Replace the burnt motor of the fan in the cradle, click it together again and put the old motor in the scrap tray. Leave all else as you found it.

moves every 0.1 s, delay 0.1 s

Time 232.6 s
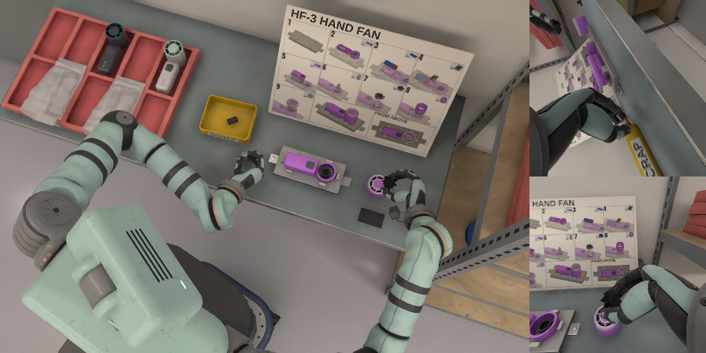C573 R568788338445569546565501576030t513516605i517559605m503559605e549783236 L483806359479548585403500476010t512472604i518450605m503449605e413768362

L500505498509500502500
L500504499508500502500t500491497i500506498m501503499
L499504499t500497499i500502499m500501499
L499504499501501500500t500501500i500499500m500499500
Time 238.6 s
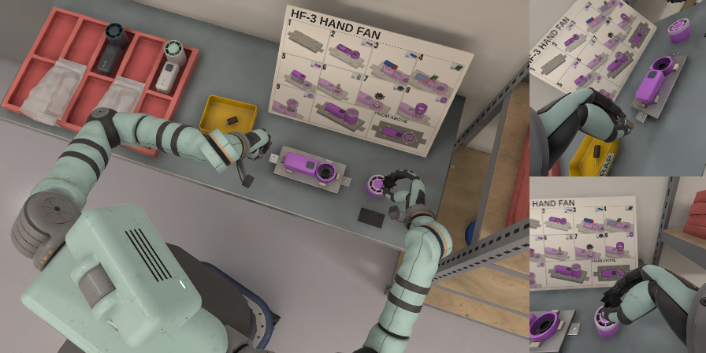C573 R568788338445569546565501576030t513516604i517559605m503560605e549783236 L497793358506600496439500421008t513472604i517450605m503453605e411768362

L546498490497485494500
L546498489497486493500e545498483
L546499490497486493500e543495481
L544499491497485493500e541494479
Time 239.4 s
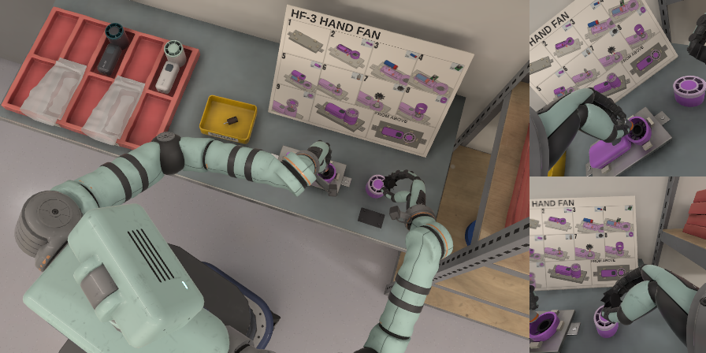C573 R568788338445569546565501576030t513516604i517559605m503560605e549783236 L532795351522597492472499404008t512472604i518450605m503452605e442766347

L500509500
hold
hold
hold
hold
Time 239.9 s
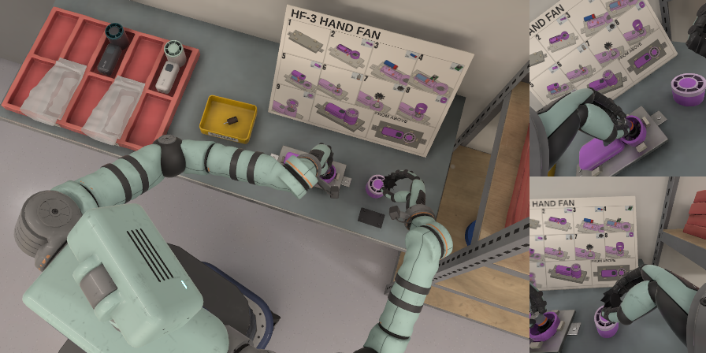C573 R568788338445569546565501576030t513516604i517559605m503560605e549783236 L532798351523597493472499404008t512472604i518450605m503452605e442767347

hold
L498502499
L498505498
L498504499501500500500
L498502500
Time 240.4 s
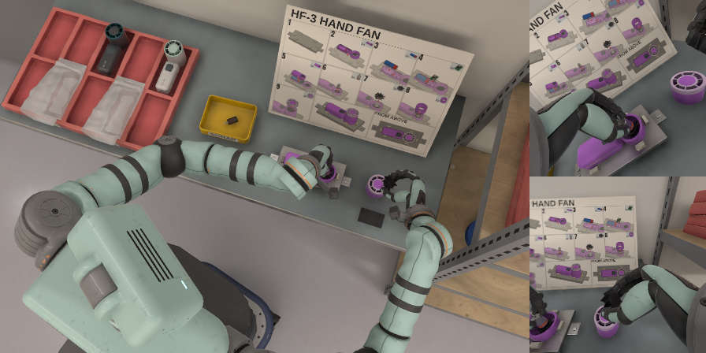C573 R568788338445569546565501576030t513516604i517559605m503560605e549783236 L532800350523597493472500404008t512472604i518450605m503452605e442768346

L497501500
L497499500500500501500
L498498500501500504500
L500498499502500507500
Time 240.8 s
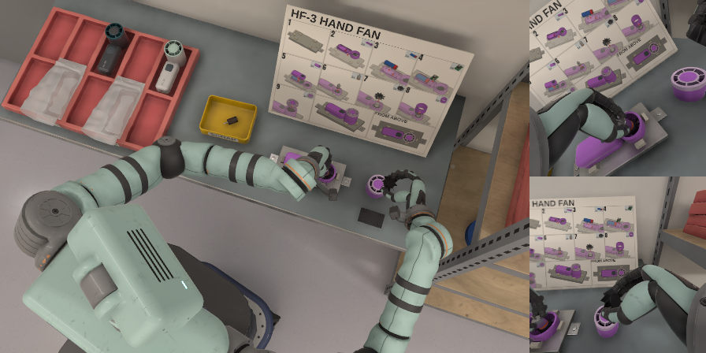C573 R568788338445569546565501576030t513516604i517559605m503560605e549783236 L531801350522597494472500404008t512472604i518450605m503452605e442768346

L501499499503500509500
L502499498503500510500
L502498498503500511500
L502499498503500510500
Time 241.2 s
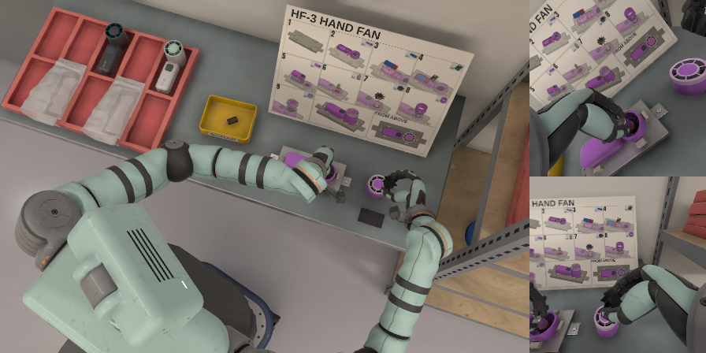C573 R568788338445569546565501576030t513516604i517559605m503560605e549783236 L532801350507600498472500404008t512472604i518450605m503452605e449764342

L501501499502500506500
L500501499
L498502499
L498503499
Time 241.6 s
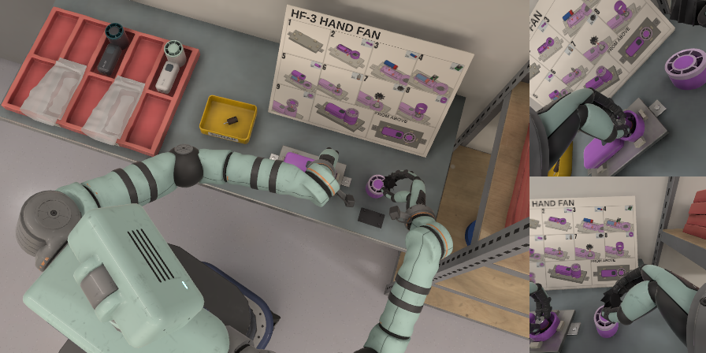C573 R568788338445569546565501576030t513516604i517559605m503560605e549783236 L533802350499600500472500404008t512472604i518450605m503452605e452763340

hold
hold
hold
L499499500t501495499i500505499m500502500
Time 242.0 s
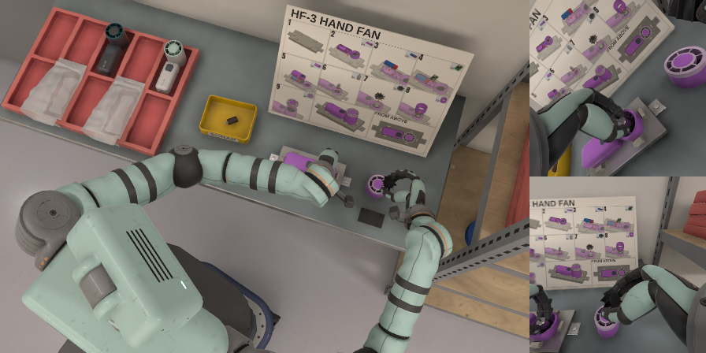C573 R568788338445569546565501576030t513516604i517559605m503560605e549783236 L533803350500600500472500404008t512471604i518450605m503452605e452763340

L499498500t501500500i500501500m500501500
Lt500501500i500499500m500499500
L498498499t500501500i500498500m500498500
L498497499t500502500i500498500m500497500
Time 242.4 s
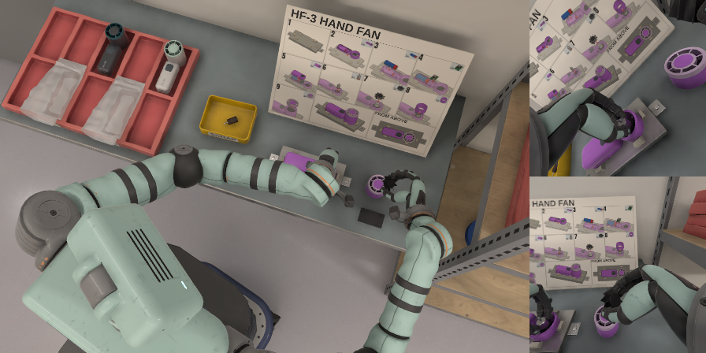C573 R568788338445569546565501576030t513516604i517559605m503560605e549783236 L533803350500600500471500404011t512473604i518448606m503451605e452763340

Lt500503500i500497500m500497500e501495502
L498497500t500506500i500495500m500493500
L498497500t501504500
L499496500
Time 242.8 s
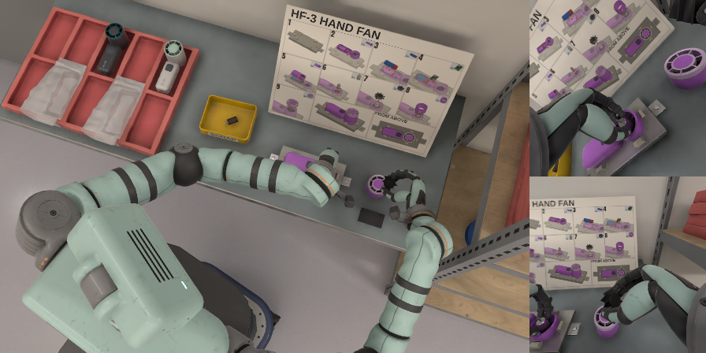C573 R568788338445569546565501576030t513516604i517559605m503560605e549783236 L533802350500600500471500404020t512477604i518444606m503446605e452762340

L499493500i499499499m501498500
L498486499
R498498500 L497479500t500496500i500505500m500503500
R493498502498498497500 L494479501500499497500t500497500i500502500m500501500
